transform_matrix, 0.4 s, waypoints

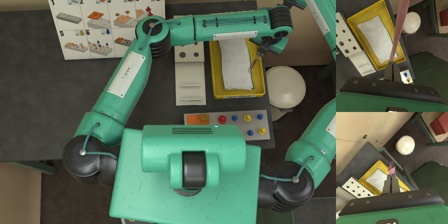R 731 -292 1073, 0 0 -100, -37 -93 0, 2. L 551 -220 1073, -1 0 -100, -38 -92 0, 2. Base. Camera -11 33 2221, 26 3 -97, 14 -99 0
right matrix: 0.927 -0.374 0.004 0.731 -0.374 -0.928 -0.005 -0.292 0.006 0.003 -1.000 1.073; gripper: 0.002
left matrix: 0.925 -0.380 -0.011 0.551 -0.380 -0.925 0.001 -0.220 -0.010 0.003 -1.000 1.073; gripper: 0.002
base: 0.000 0.000 0.000

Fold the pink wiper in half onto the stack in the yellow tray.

right matrix: 0.978 -0.209 0.003 0.731 -0.209 -0.978 -0.003 -0.269 0.003 0.002 -1.000 1.068; gripper: 0.001
left matrix: 0.975 -0.223 -0.003 0.540 -0.223 -0.975 0.003 -0.226 -0.004 -0.002 -1.000 1.068; gripper: 0.000
